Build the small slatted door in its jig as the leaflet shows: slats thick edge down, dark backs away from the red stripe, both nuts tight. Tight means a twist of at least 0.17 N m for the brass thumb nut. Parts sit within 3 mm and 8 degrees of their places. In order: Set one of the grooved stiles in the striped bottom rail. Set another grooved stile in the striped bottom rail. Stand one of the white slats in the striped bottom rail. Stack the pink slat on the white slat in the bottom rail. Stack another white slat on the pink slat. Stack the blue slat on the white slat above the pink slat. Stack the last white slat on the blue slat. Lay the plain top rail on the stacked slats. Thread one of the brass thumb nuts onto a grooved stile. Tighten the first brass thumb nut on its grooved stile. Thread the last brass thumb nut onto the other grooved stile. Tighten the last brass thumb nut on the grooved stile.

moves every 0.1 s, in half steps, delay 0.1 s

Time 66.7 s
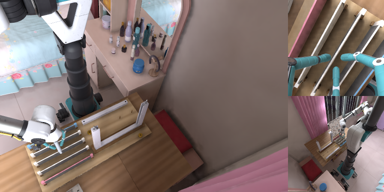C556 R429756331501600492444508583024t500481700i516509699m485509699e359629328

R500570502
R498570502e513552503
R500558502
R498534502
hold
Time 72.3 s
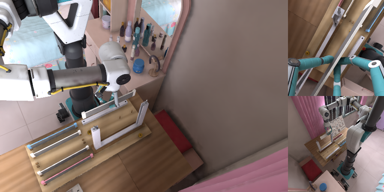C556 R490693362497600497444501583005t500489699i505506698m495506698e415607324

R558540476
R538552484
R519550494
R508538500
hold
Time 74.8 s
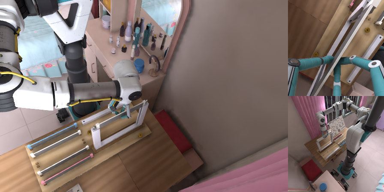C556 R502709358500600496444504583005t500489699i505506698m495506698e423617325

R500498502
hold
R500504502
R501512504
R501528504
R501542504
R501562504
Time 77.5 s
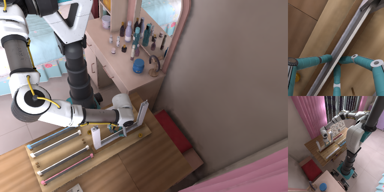C556 R502762358500600496444504583014t500484700i509509698m491508699e430647332

Ri504500501m496500501
Ri503500501
hold
Ri501500500m499500500
Ri501500500
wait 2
R500478502t500498500i502501500m498501500
R500458502
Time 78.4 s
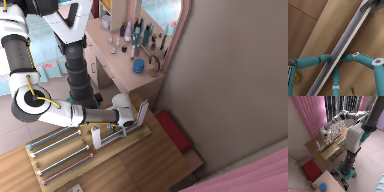C556 R502762358500600496444504583020t500483700i514508699m486508699e430647332

R502430500t500499500e493456485
R503416495
R512422477
R519442455
R530468425
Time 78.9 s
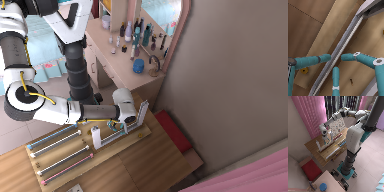C556 R503749356500600495444504583024t500482700i516509699m484509700e428639329

R533486399502500500500
R517498384
R491502377502500500500
R456504382
R426504388
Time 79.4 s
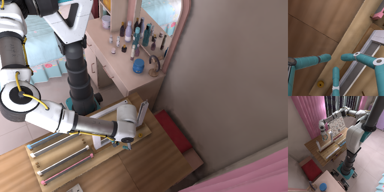C556 R506747334500600497444502583024t500482700i516509699m484509700e425638328

R402504401502500500500
R388504413
R375504429e388488480
R368504443
R361504461502500500500
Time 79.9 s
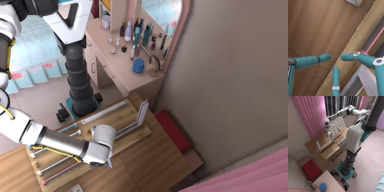C556 R484748315500600498444501583024t500482700i516509699m484509700e406638323

R358504474
R356504486
R360504496
R376510503502500502500
R397518505
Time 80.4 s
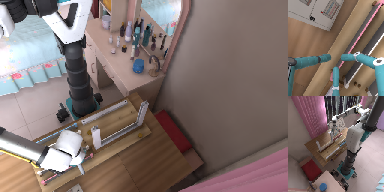C556 R455749309501600499444501583024t500482700i516509699m484509700e380635323

R431530504
R460536502e479508506
R482530504e495508503
hold
hold
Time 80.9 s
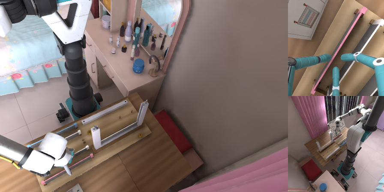C556 R443756310500600500444500583024t500482700i516509699m484509700e369636325

hold
hold
R500512502
R500528502
R500552502
R502566502
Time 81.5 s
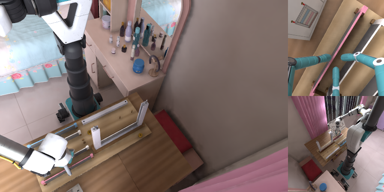C556 R443758310500600500444500583024t500482700i516509699m484509700e370637325

R500566502
R500554502
R500532502
hold
hold
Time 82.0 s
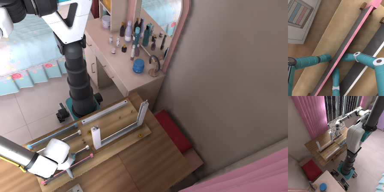C556 R443770310500600500444499583024t500482700i516509699m484509700e374644326

Rt500503500i498499500m503499500
Rt500505500i496498500m504497500
Rt500505500i496498500m504497500
Rt500505500i496497500m504497500
Rt500505500i496497500m505497500
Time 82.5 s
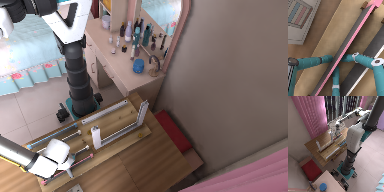C556 R443771310500600500444500583016t500486700i513508699m487507700e374644326

Rt500500499i496497500m500500499
Rt500503499i498498499m503498499
Rt500508497i494495497m508495497
Rt500512496i489493495m513492495
R501498504t500513496i488491495m512491495
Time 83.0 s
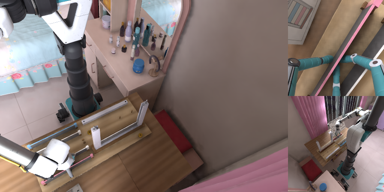C556 R443771310500600500444500583009t500488699i509506699m492506699e374644326

Rt500513496i491491496m508491496
Rt500512496i493491496m506491496
Rm505490497
hold
Ri494490497m505490497
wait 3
Ri495490497m504489497
R500490502
R500476502
R504454501i496490497m503489497
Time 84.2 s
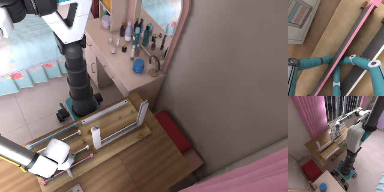C556 R443771310500600500444500583006t500488699i506505698m494505698e374644326

R511434502
R530422498
R558420494e528470488
R586420491i497490496m503490497e558474484
R610420488502500502500e578474482
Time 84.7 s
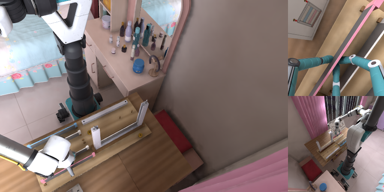C556 R447759309500600500444500583006t500488700i506505698m494504698e373638325

R616418491
R618412498
R610402508
R604394518500500502500
R593388526
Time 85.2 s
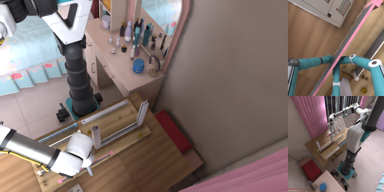C556 R470742307499600501444499583006t500488700i506505698m494504698e390633321

R585384536502500502500
R576380544t500514495i498490498
R570378551
R565380558
R563382567502500502500e546442507
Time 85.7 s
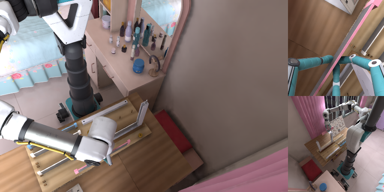C556 R487718314499600502444498583006t500488699i507505698m494504698e403623321

R557392580
R554402595
R543424612
R532446628
R521470633502502502500
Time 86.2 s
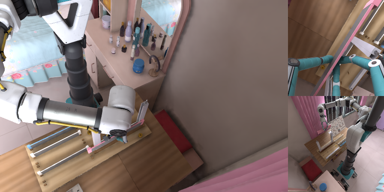C556 R499697331498600503444497583006t500488699i507505698m494504698e413612323

R515488632
R511508612
R507528584
R503544555
R500548529
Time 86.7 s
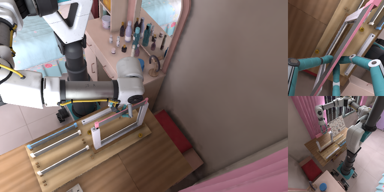C556 R503695355498600503445496583006t500488699i507505698m494504698e421610325

R500540512
hold
hold
hold
hold
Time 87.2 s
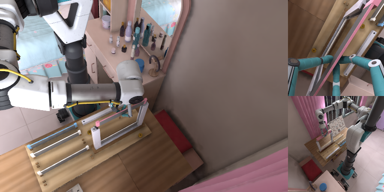C556 R502703358497600504445495583006t500488699i507505698m494504698e422614325

R499502506496498493500
R498506509491498487500
R498508509
R499506506496500493500
R501508504t500515495m502490498
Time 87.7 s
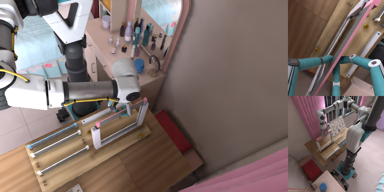C556 R502704359503600501444501583006t500488699i507505698m494504698e420614325

R500510502
R498508500
R496506501
R496506501498500500500
R498510502496500503500
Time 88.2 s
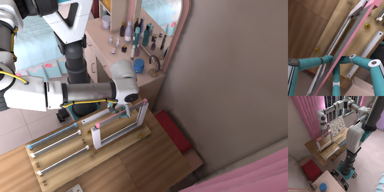C556 R502706358504600501445501583006t500488700i507505698m494504699e419615324

R501514504
R503516505497500505500
R503512505
hold
hold
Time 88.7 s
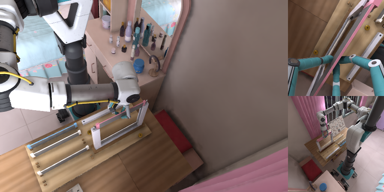C556 R502709359501600499444501583006t500488700i507505698m494505699e422616325

hold
R500508502
R501520504
R499534504e504516501
R499548504e504520501
R500566502
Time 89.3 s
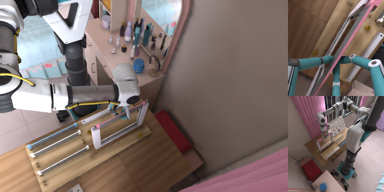C556 R502712359501600499444501583006t500488700i507505698m494505699e422618325

R500586502
R500598502
R500604502
R499606504
R499604504
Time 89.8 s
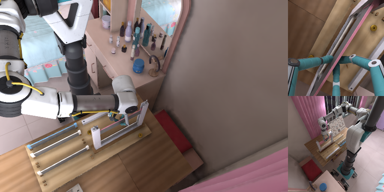C556 R502730358501600499445501583006t500488700i507505698m494505699e425627326

R499594504
R500580502
R500558502
R501538504t500511496i498493498m502493498
R501518504t500504499i499498500m501497500
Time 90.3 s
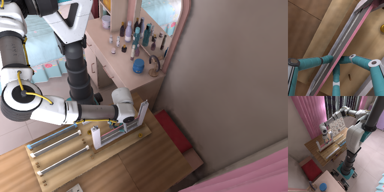C556 R502749359501600499444501583006t500488700i507505698m494505699e427638328

Rt500499500i501500500m499500500
Rt500499500i501501500m499501500
Rt500499500i502501500m498501500
Rt500498500i503501500m497501500
Rt500497500i504501500m496501500
hold
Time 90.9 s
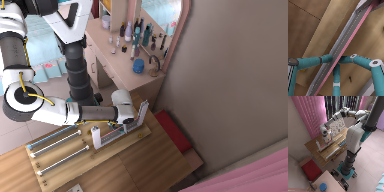C556 R502751359501600499444501583011t500485700i509506698m492506699e427640329

R500498502t500500499i503501500m496502500
Rt500501500i502501501
Ri502501501m497501501
hold
Ri501500500
hold
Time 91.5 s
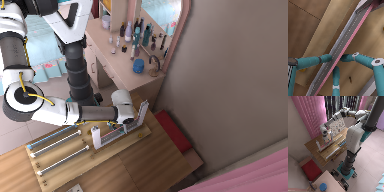C556 R502751359501600499445501583020t500483700i514508699m486509700e427640329

hold
R500480502t500498500i502501500m499501500
R500460502
R499434504e492458489
R495420507m499500500
R485426517
R471444528
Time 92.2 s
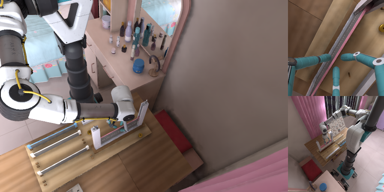C556 R502743359502600499444502583024t500482700i516509699m484509700e426634327

R451472541
R430492545
R405508536
R386516519
R371520500e396496478
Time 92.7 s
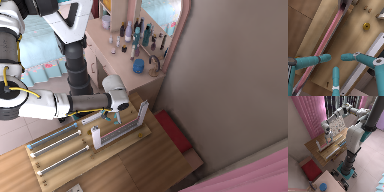C556 R491737365502600499445502583024t500482700i516509699m484509700e419630325

R367522486e382494481
R367522478e375492487
R368524472501500504500
R370524463
R373522456
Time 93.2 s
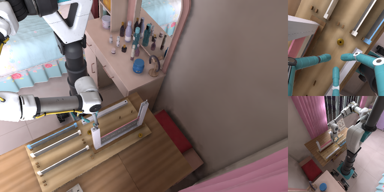C556 R464742362502600499445502583024t500482700i516509699m484509700e396629321

R375522450e356490517
R381522445e362490526
R385520438500500502500
R391520434e362506546
R402526440
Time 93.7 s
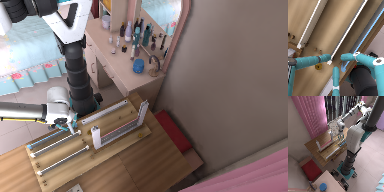C556 R438747351501600499444501583024t500482700i516509699m484509700e367627325

R421532453
R447540468
R470542482
R488530492
hold
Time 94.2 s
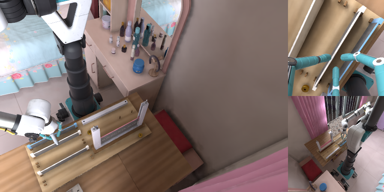C556 R423754341500600500444500583024t500482700i516509699m484509700e351630331

R500504502
R501500504
hold
hold
R501512504
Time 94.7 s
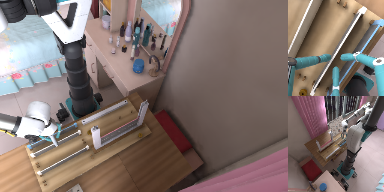C556 R422756341500600500445500583024t500482700i516509699m484509700e351631331

R501528504
R501552504
R500566502
R500566502
R500554502e523522493
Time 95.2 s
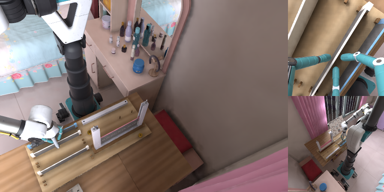C556 R422765341500600500445500583024t500482700i516509699m484509700e354634330

R500534502e516516497
R501516504500500500500e506508499
Re498502500
Rt500504499i498499500m503498499
Rt500506499i496498500m505497499
